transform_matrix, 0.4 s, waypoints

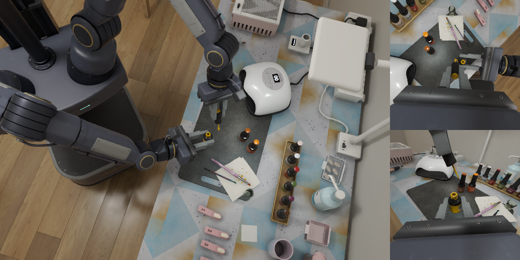R 459 374 73, 7 93 -35, 98 -1 19, 27. L 430 416 172, 33 -12 -94, -5 -99 10, 17. Camera 701 170 1017, -28 18 -94, 45 89 4
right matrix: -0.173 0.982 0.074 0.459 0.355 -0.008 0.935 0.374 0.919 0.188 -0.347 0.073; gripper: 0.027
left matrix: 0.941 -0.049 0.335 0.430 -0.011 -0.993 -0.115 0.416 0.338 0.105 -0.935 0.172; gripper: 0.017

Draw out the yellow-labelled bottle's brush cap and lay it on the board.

right matrix: -0.038 0.996 -0.076 0.454 0.334 0.084 0.939 0.360 0.942 0.010 -0.336 0.047; gripper: 0.000
left matrix: 0.795 -0.166 0.583 0.437 -0.075 -0.981 -0.178 0.428 0.602 0.098 -0.793 0.130; gripper: 0.000
